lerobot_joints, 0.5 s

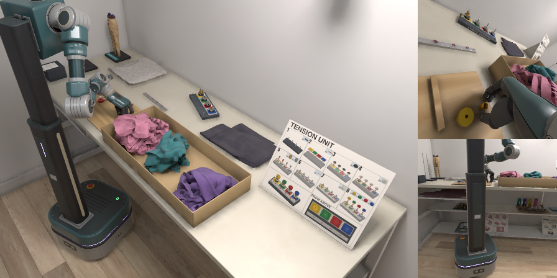R joints -33 20 -25 123 -35 -93 103, 215 -203 827, -1 0 -100, 33 -94 0, 28, tips 15 25 125, 23 68 125, 7 68 125, -10 40 66, -22 39 59. Torso joints 853. Base. Camera -909 -1329 1827, 70 39 -60, 49 -87 0
{"j1.pos": -33.2, "j2.pos": 19.9, "j3.pos": -25.4, "j4.pos": 122.5, "j5.pos": -34.7, "j6.pos": -93.4, "j7.pos": 103.1, "grip.pos": 29, "thumb_x.pos": 15.0, "thumb_y.pos": 25.5, "thumb_z.pos": 124.6, "index_x.pos": 23.3, "index_y.pos": 68.2, "index_z.pos": 125.4, "middle_x.pos": 6.7, "middle_y.pos": 67.8, "middle_z.pos": 125.1, "ring_x.pos": -9.9, "ring_y.pos": 40.4, "ring_z.pos": 66.0, "little_x.pos": -21.6, "little_y.pos": 39.0, "little_z.pos": 59.5, "t1.pos": 852.9, "forward.pos": 0.0, "left.pos": 0.0, "turn_left.pos": 0.0}

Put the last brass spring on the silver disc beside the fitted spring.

{"j1.pos": -33.0, "j2.pos": 19.7, "j3.pos": -25.4, "j4.pos": 121.5, "j5.pos": -34.7, "j6.pos": -92.6, "j7.pos": 103.4, "grip.pos": 20, "thumb_x.pos": 14.9, "thumb_y.pos": 31.1, "thumb_z.pos": 124.6, "index_x.pos": 23.3, "index_y.pos": 63.2, "index_z.pos": 125.4, "middle_x.pos": 6.7, "middle_y.pos": 62.8, "middle_z.pos": 125.1, "ring_x.pos": -10.0, "ring_y.pos": 40.4, "ring_z.pos": 65.8, "little_x.pos": -21.0, "little_y.pos": 38.9, "little_z.pos": 59.4, "t1.pos": 852.8, "forward.pos": 0.1, "left.pos": 0.0, "turn_left.pos": 0.0}
